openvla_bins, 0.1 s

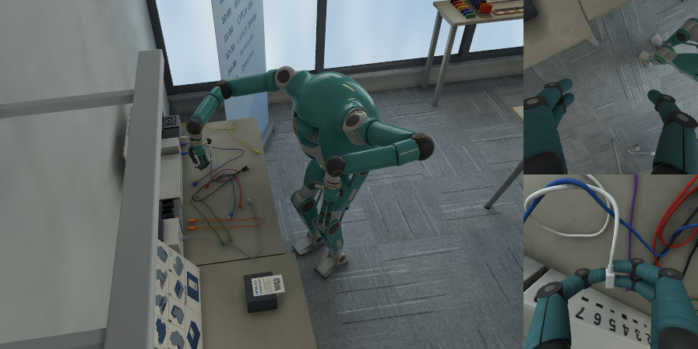R -300 -39 2265, 1 74 67, 71 47 -52, 5, tips 0 -13 129, 12 9 130, -12 10 131. L 249 133 1776, -2 68 73, 31 -69 65, 107, tips 0 63 146, 12 -61 147, -12 -61 147. Base. Camera 2312, -5 -73 -69

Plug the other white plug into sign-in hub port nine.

128 128 128 128 128 128 0 128 128 128 128 128 128 128 128 128 116 129 133 135 118 124 184 128 127 128 128 130 128 128 130 128 128 128 128
